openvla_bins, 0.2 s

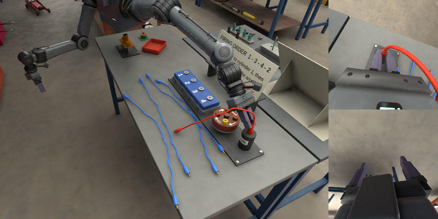R -819 -150 1443, 0 73 69, -67 -51 54, 94. L 329 56 842, 39 92 7, -83 38 -41, 14. Base. Camera 1553, 0 -73 -69

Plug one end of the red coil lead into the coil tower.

128 128 128 128 128 128 255 128 125 120 125 131 127 0 128 128 128
